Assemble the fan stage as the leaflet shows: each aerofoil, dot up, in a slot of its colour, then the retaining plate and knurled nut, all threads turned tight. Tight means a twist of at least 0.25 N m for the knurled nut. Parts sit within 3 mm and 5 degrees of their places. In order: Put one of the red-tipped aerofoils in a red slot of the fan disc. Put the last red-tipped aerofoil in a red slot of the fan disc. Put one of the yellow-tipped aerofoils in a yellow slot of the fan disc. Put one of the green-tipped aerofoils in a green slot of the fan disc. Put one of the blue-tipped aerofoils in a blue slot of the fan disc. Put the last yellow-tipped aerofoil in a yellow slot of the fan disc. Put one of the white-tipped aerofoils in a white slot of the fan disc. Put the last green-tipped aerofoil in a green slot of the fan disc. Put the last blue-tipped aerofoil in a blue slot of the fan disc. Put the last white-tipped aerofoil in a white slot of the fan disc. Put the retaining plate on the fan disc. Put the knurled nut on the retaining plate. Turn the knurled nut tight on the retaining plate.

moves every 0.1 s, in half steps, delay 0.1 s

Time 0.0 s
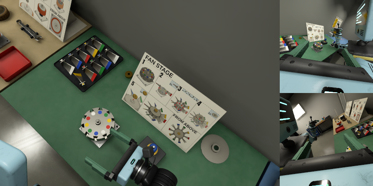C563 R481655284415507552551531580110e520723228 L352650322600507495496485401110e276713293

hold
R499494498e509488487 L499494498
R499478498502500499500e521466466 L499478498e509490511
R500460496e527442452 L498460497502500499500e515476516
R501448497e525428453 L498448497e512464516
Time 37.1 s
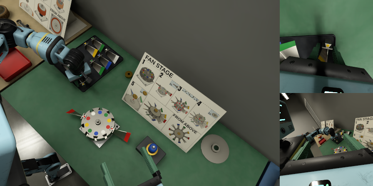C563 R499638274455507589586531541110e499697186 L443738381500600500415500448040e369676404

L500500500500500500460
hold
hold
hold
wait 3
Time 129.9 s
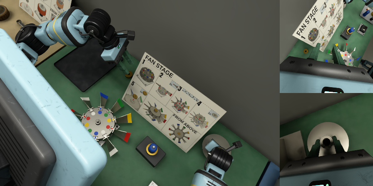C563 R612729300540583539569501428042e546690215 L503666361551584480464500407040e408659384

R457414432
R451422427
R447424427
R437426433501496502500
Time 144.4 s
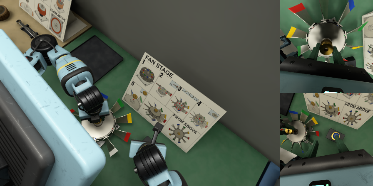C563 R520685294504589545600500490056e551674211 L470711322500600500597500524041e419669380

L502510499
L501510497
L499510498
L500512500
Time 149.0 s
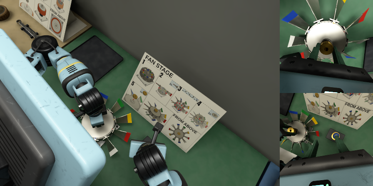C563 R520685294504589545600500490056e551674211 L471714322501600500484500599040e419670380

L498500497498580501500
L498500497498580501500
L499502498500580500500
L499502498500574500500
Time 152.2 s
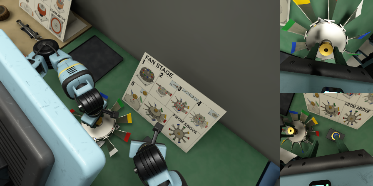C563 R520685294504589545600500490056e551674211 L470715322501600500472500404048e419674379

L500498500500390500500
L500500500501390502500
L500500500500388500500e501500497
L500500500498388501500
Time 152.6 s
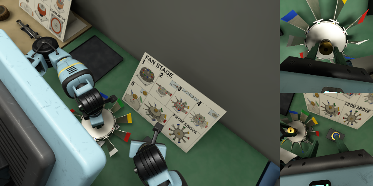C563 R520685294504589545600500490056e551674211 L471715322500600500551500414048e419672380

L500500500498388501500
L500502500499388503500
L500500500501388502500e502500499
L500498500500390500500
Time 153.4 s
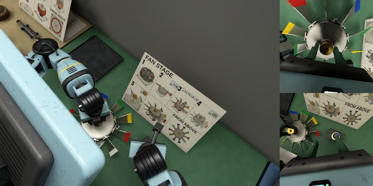C563 R520685294504589545600500490056e551674211 L471715322501600499593499538048e419673379

hold
L500500500500500500460
L500500500500500500460
L500500500500500500460
L500500500500500500490
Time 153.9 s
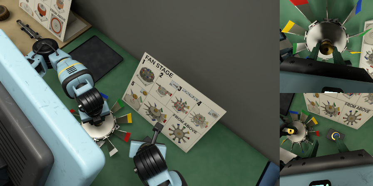C563 R520685294504589545600500490056e551674211 L471715322501600499593499538041e419673379

L500500500500512500490
L500500500500552500490
L500500500500590500500
L500500500500608500500
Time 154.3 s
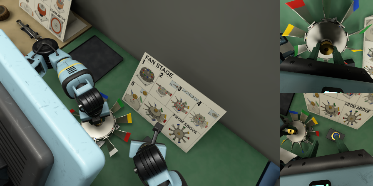C563 R520685294504589545600500490056e551674211 L470715322501600499599500513041e419673379

L500500500502610499500e503490501
L500500500502610499500
L502500499501612497500
L502500499501612497500
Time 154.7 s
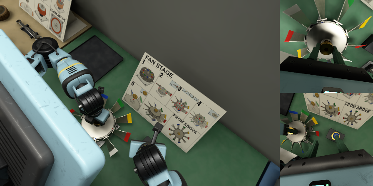C563 R520685294504589545600500490056e551674211 L470715322500600500577500437040e419672380

L503500501501612497500
L502500499499612498500
L503500498499612498500e499490503
L503500498501612497500
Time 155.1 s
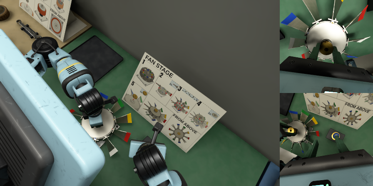C563 R520685294504589545600500490056e551674211 L470715322500600500505500400040e419671380

L503500498499612498500
L503500498499610498500
L503500498499610498500
L502500496499612498500
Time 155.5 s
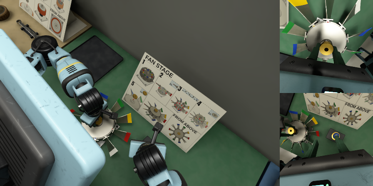C563 R520685294504589545600500490056e551674211 L470715323501600500430500428040e419670380

L502500496499612498500e498492501
L502500496498612497500
L502500496498612497500
L502500496499612498500
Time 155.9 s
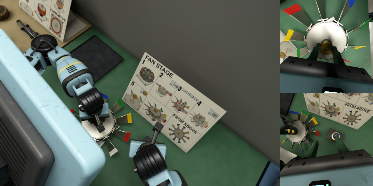C563 R520685294504589545600500490056e551674211 L470715323501600499400501503040e418669380

L501500494501610497500
L501500494500610496500
L500500496499612498500e498492501
L500500496499612498500
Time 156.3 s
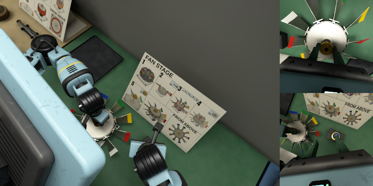C563 R520685294504589545600500490056e551674211 L471715323501600500434501575040e419668380

L500500496499612498500
L500500496499612498500
L498500497499612498500
L499500498499612498500
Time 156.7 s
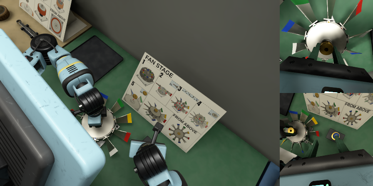C563 R520685294504589545600500490056e551674211 L471715322501600500512500599040e419668380

L499500498500600500500
L499500498500560500500
hold
L499500498500504500500
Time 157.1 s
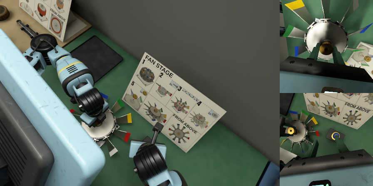C563 R520685294504589545600500490056e551674211 L471715322500600499564500577040e419668380

hold
hold
L499500498500500500510
L499500498500500500508
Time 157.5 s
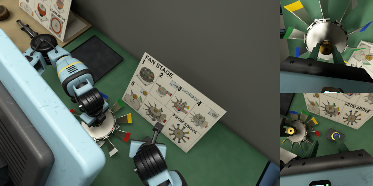C563 R520685294504589545600500490056e551674211 L471715322500600499564500576040e419668380

hold
hold
L501500502500488500500e498492504
L501500502498448501500
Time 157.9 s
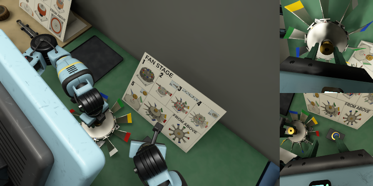C563 R520685294504589545600500490056e551674211 L470715322500600499564500577048e419667380

L500498500498410501500
L500498500500394500500
L500500500500390500500
L500502500500388500500
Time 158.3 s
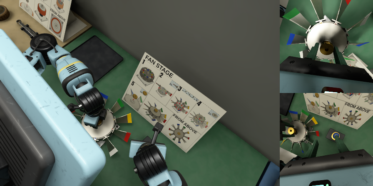C563 R520685294504589545600500490056e551674211 L471715322501600499504501600048e419668380

L500500500501388502500e499498503
L500500500499388503500
L500500500498388501500
L500500500500390500500
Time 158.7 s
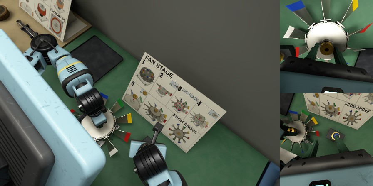C563 R520685294504589545600500490056e551674211 L471715322500600499429501570048e419669380

L500500500500390500500
L500500500500388500500e500498500
L500500500500388500500
L500500500498390501500
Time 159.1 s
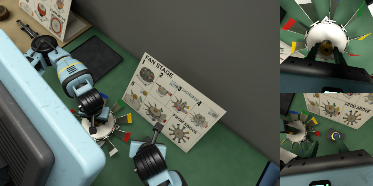C563 R520685294504589545600500490056e551674211 L470715322501600500400501495048e419669380

L500500500498390501500
L500500500501388502500
L500500500501388502500e501498502
L500500500500390500500
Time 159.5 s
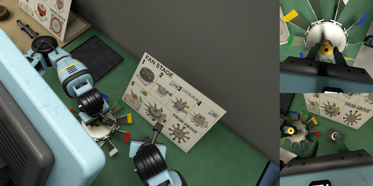C563 R520685294504589545600500490056e551674211 L470715322500600500436500423048e419670380

L500500500500390500500
L499500498498388501500
L500500500498388501500
L500500500501388502500e500500500
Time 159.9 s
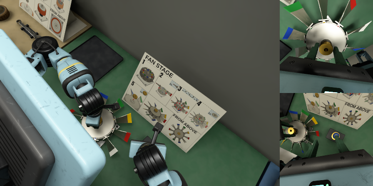C563 R520685294504589545600500490056e551674211 L470715322500600499513499401048e419672380

L500500500501390502500
L500500500500390500500
L500502500500388500500
L500500500501388502500
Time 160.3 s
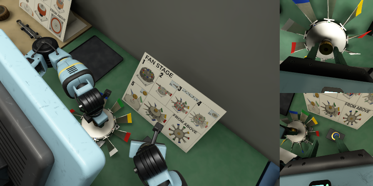C563 R520685294504589545600500490056e551674211 L470715322500600499582499442048e419673379

L500500500499390503500e502500499
L502500499498390501500
L500500500500398500500
L500500500500438500500
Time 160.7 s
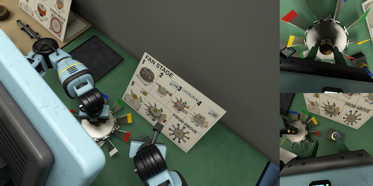C563 R520685294504589545600500490056e551674211 L471715322500600499598500520048e419673379

hold
L500500500500498500500
hold
L500500500500500500460
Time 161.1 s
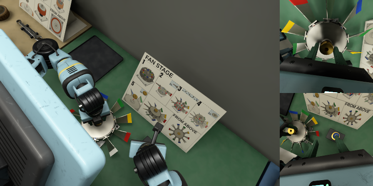C563 R520685294504589545600500490056e551674211 L471715322500600499593500537048e419674379

L500500500500500500460
L500500500500500500460
L500500500500500500490
L500500500500512500490
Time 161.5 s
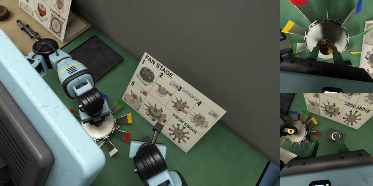C563 R520685294504589545600500490056e551674211 L471715322500600499593500538041e419674379

L500500500500552500490
L500500500502590499500
L500500500501608497500e501490502
L500500500501610497500
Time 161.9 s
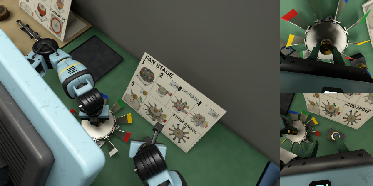C563 R520685294504589545600500490056e551674211 L470715322500600499598500483041e419673380

L500500500501610497500
L503500501501612497500
L503500501501612497500
L503500501498612497500
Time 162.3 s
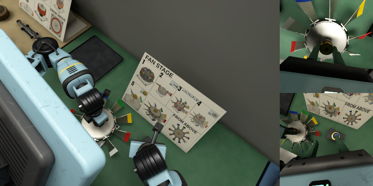C563 R520685294504589545600500490056e551674211 L470715322500600500554500416040e419672380

L503500498498612497500e495492503
L503500498498610497500
L503500498498610497500
L503500498498612497500
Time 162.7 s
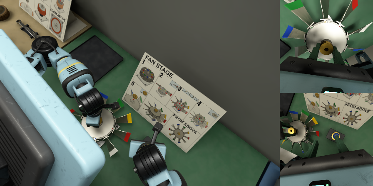C563 R520685294504589545600500490056e551674211 L470715322500600500475500403040e419671380

L503500498498612497500
L502500496498610497500e497494502
L502500496498612497500
L502500496499612498500
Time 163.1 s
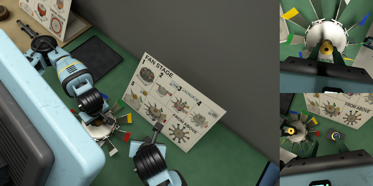C563 R520685294504589545600500490056e551674211 L470715323501600499412500453040e418670380

L502500496499612498500
L501500494499610498500
L501500494499610498500e500494500
L501500494498612497500
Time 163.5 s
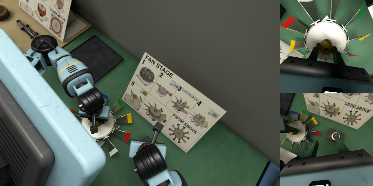C563 R520685294504589545600500490056e551674211 L470715323500600499405500533040e419669380

L500500496498612497500
L500500496498612497500
L500500496499612498500
L500500496499612498500
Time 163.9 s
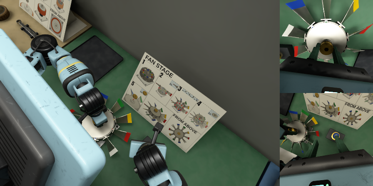C563 R520685294504589545600500490056e551674211 L471715322500600499461500592040e419669380

L500500496499612498500e499492503
L498500497497612499500
L499500498497612499500
L499500498499600498500
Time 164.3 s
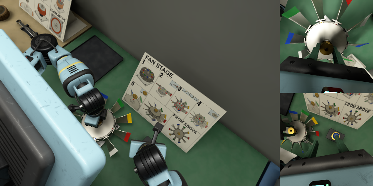C563 R520685294504589545600500490056e551674211 L471715322500600500541500591040e419668380

L499500498497560499500
L499500498497522499500
hold
hold
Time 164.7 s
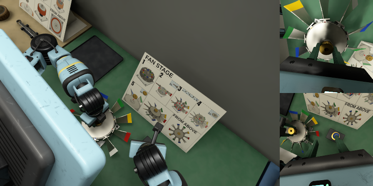C563 R520685294504589545600500490056e551674211 L471715322500600499564500577040e419668380

L499500498498498501510
L499500498498498501508
L500500500500500500500
hold
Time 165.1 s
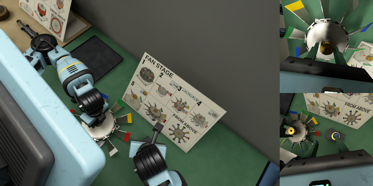C563 R520685294504589545600500490056e551674211 L470715322500600499564501577048e419668380

L500500500500490500500
L500500500500450500500
L500500500500410500500e498498501
L500500500500392500500
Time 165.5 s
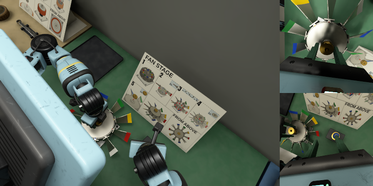C563 R520685294504589545600500490056e551674211 L470715322500600499534501594048e419668380

L500500500498388501500
L500500500498388501500
L501500502501388502500
L500500500501390502500e502498499
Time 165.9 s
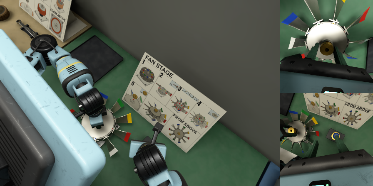C563 R520685294504589545600500490056e551674211 L471715322501600499453501588048e419669380

L500500500500390500500
L500498500500388500500
L500500500498388501500
L500500500500390500500e502500499
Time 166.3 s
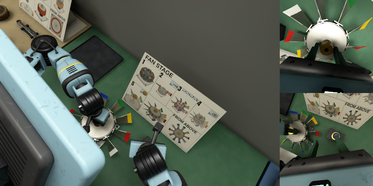C563 R520685294504589545600500490056e551674211 L471715322501600499403501526048e419670380

L500500500501390502500
L500500500500388500500
L500500500500388500500
L500500500500390500500e500502500
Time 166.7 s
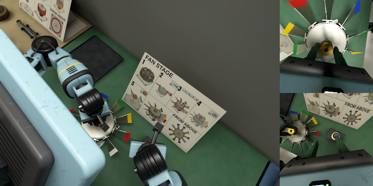C563 R520685294504589545600500490056e551674211 L470715322501600500416501446048e419671380

L500500500498390501500
L500500500499388503500
L500500500501388502500
L500500500501388502500e503500501
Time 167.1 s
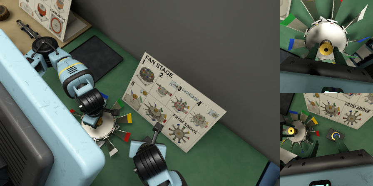C563 R520685294504589545600500490056e551674211 L471715322500600500483500402048e419672379

L500500500500388500500
L500500500500390500500
L500500500500390500500
L499502498501388502500
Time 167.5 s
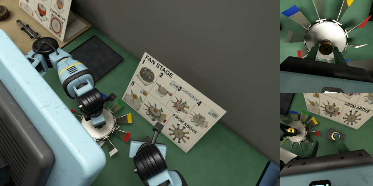C563 R520685294504589545600500490056e551674211 L471715322500600499561499420048e419673380

L499500498501388502500e502500499
L500500500501390502500
L501500502500390500500
L500500500500388500500
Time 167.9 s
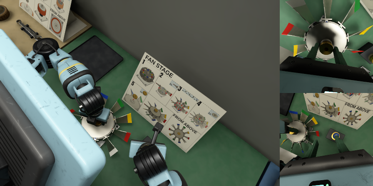C563 R520685294504589545600500490056e551674211 L470715322500600499600500491048e419673379

L500500500500398500500
L500500500498440501500
L500500500498480501500
hold
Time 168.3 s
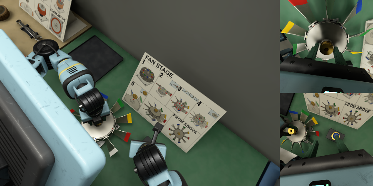C563 R520685294504589545600500490056e551674211 L470715322500600499593501538048e419675379

hold
L500500500500500500460
L500500500500500500460
L500500500500500500460
L500500500500500500490
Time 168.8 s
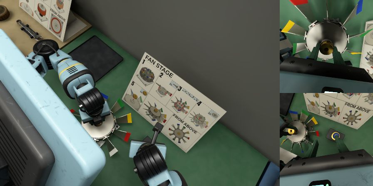C563 R520685294504589545600500490056e551674211 L471715322500600499592501538041e419675379

L500500500500512500490e501492502
L500500500502552499490
L500500500502590499500
L500500500499608498500
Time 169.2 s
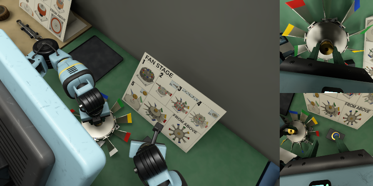C563 R520685294504589545600500490056e551674211 L470715322500600499599500513041e419673379

L500500500499610498500
L502500499499610498500
L502500499500612496500e497490502
L502500499498612497500
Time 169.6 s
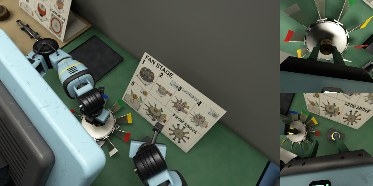C563 R520685294504589545600500490056e551674211 L470715322499600499577500437040e419672380

L502500499498612497500
L502500499498612497500
L503500498498610497500
L503500498498610497500
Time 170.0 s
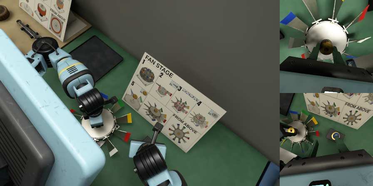C563 R520685294504589545600500490056e551674211 L470715322500600500506500400040e419672380

L503500498496612498500e495492503
L502500496496612498500
L502500496496612498500
L502500496496612498500
